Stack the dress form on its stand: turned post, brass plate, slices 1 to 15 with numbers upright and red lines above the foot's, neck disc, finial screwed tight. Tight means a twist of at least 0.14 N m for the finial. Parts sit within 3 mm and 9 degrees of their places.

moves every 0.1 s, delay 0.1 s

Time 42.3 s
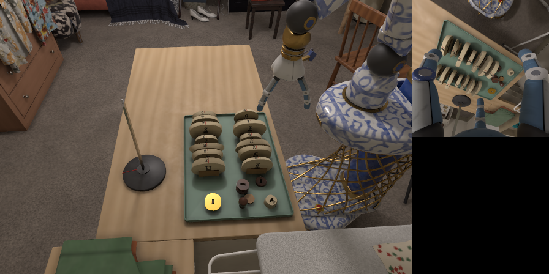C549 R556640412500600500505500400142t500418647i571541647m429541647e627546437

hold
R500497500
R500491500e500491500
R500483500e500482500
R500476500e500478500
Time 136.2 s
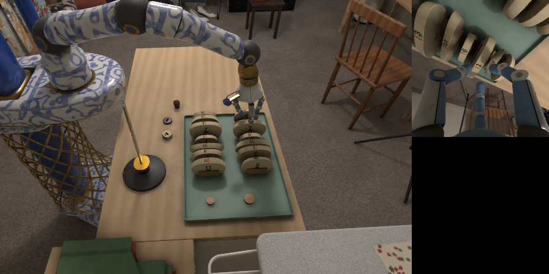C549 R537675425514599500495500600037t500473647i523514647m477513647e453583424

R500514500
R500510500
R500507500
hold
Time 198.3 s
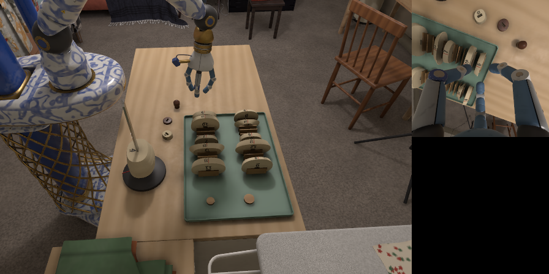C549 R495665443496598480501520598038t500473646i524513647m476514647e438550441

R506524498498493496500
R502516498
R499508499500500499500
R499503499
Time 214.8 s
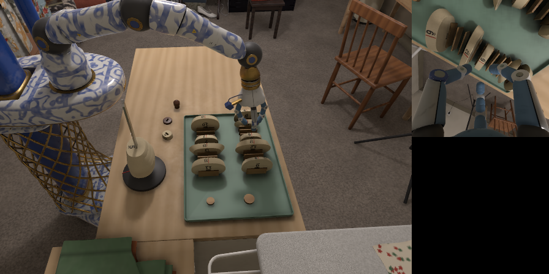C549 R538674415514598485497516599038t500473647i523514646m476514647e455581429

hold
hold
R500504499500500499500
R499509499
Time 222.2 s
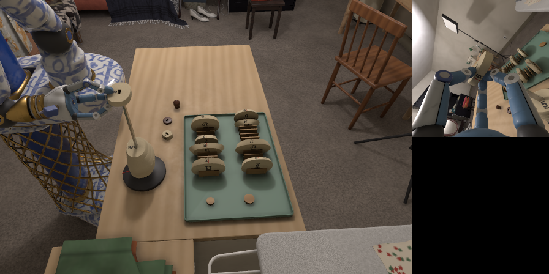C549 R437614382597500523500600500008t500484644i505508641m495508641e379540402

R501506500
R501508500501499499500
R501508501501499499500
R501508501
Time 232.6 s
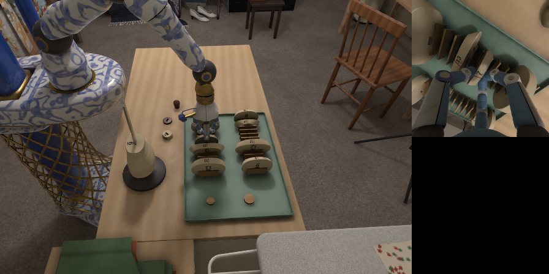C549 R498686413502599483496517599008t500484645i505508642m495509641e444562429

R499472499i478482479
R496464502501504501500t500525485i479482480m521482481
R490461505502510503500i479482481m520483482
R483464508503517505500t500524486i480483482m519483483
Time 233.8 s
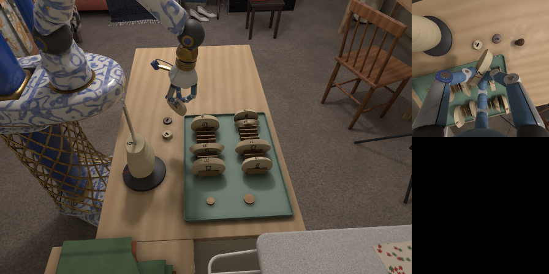C549 R471651424477596513574509566008t500484645i505509642m495509642e422540432

R472480506508532510500m517485485
R473481503509533511500i483484485
R474482501510532511500t500522488i483485485m516485486
R474483500510532510500t500521488
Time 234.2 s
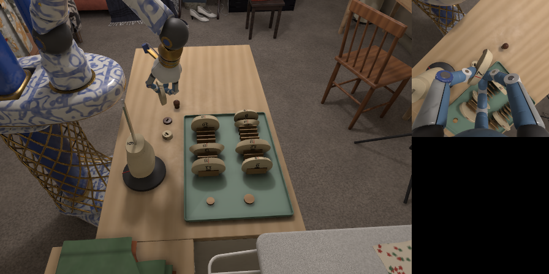C549 R459642427475590536595516525008t500484645i505509642m495509642e415536430

R475483498510532510500
R476483496510531511500
R478485493511531510500
R479486492512531510500
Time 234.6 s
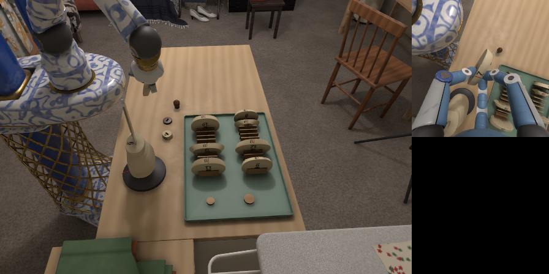C549 R449635427485580558594530483008t500483645i505509642m495509642e407533429

R479486490513530510500
R480487488513530509500
R482488487513530508500
R482489485514529508500
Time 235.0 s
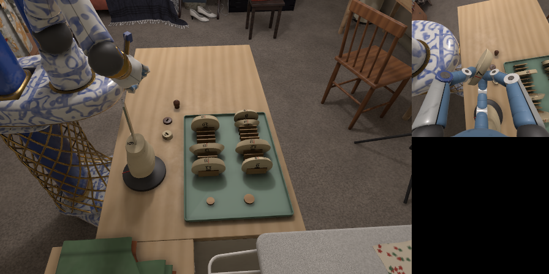C549 R440628422510566575569550447008t500483645i505509642m495509642e400532426

R483490484515529508500
R484490482516529507500
R484490481517529506500
R486491480517528505500
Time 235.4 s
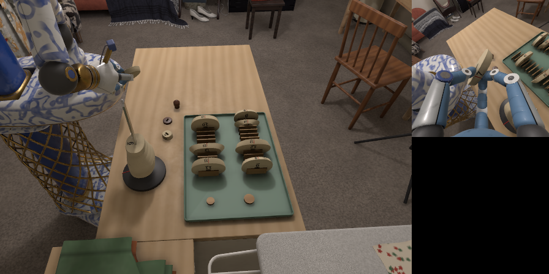C549 R435623415535552578540567438008t500483645i505509642m495509642e396533420

R486492479517528504500
R487492478517528503500
R487492477518528501500
R488493475519527500500
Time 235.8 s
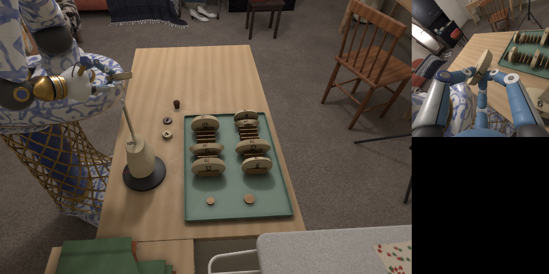C549 R429619404568533565507586449008t500483645i505509642m495509642e392535414

R488493474520527499500
R489493474520527497500
R489492474519527495500
R491493474518527495500
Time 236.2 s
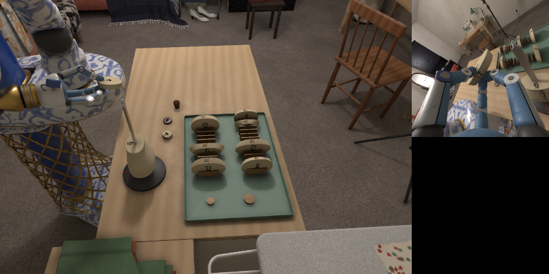C549 R425615392591514539495597477008t500483645i505509642m495509642e387538407

R495494475518525494500e483503492
R503496480514520494500e486501495
R515498488509514496500
R525501496505508498500
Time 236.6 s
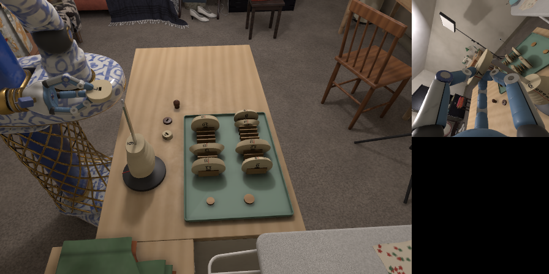C549 R427613382599501512499600499008t500483645i505509642m495509642e383539405

R529502501
R524502502
R515501502
R507501502500500501500
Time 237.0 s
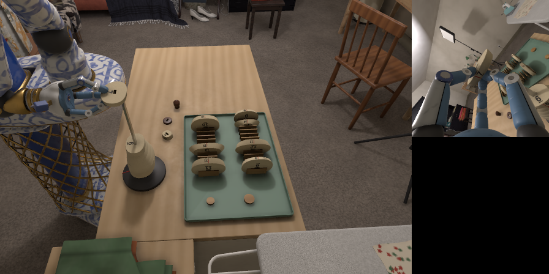C549 R436614382600500509500600500008t500483645i505509642m495509642e387539406

R503500501
hold
hold
hold
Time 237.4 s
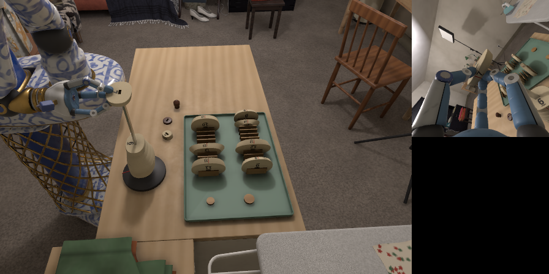C549 R437614383600501509499600501008t500483645i505509642m495509642e387538406

R500501500500500499500
R500503501501500497500
R501506501501499497500
R501508501501499497500
R500508500
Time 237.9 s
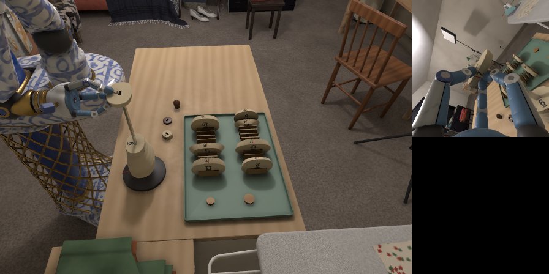C549 R437616383599496510503600502008t500483645i505509642m495509642e388542402

R500508500500499499500e496507490
R500507500e493504493
R500504500500500500500e493502496
hold
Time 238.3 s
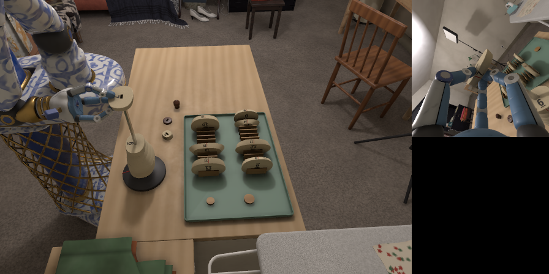C549 R437619383599495510504600502008t500483645i505509642m495509642e386544398

hold
hold
R500502500
R500506500
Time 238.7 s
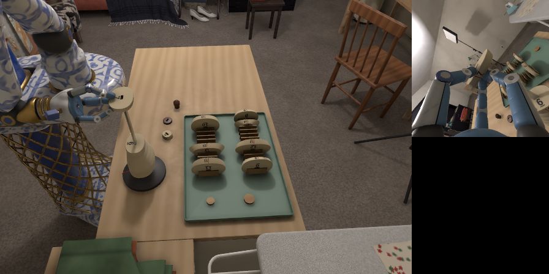C549 R437619383599496510504600502008t500483645i505509642m495509642e386544398

R500516500
R500526500
R501538500e493532468
R501546500e490540464
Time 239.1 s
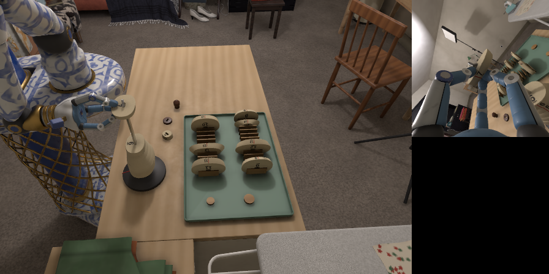C549 R437630383599495510505600502008t500483645i505508642m495508642e385553388

R500548500
R501547500
R501539501
R501529501
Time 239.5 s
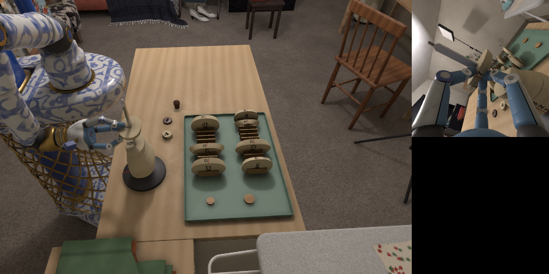C549 R437650383599495511505600502008t500483645i505508642m495509642e384572375

R501517500500500501500
R501507500
R501502500
hold
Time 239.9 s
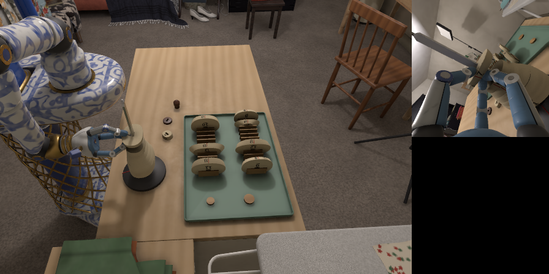C549 R437655383599495511505600502008t500483645i505508642m495509642e385577373

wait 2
Rt500511495i491492494m509492494
Rt500499500i499500500m501500500
Ri501500500m499500500
R501499500t500499500i501501500m499501500
Rt500499499i502500499m498500499
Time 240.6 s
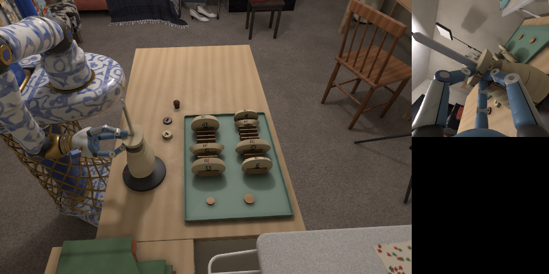C549 R437655383599495511504600502012t500481646i507510643m493510643e385577373

Rt500498500i502501500m498501500
Rt500493500i510503502m490503502
Rt500491501i515504504m485504504
Rt500494501m486503504
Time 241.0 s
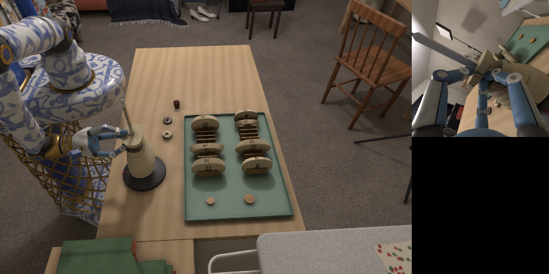C549 R437655383599496511504600502022t500476646i512512643m488512643e385577373

Rt500499501i508501502m492501502
R499500500
R496500500
R492500499m499500501e491500500
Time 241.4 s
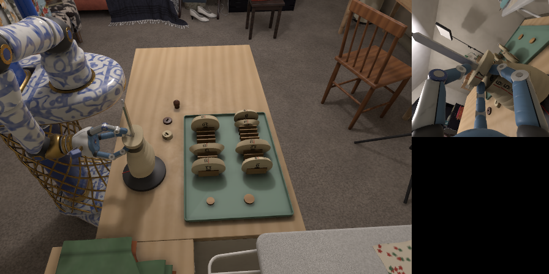C549 R437655383599496511504600502036t500473647i522513646m478513646e384577373

R487499499e481500500
R482498499499499500500e478499500
R478496500498497500500e483497501
R480491506494492500500e492490505
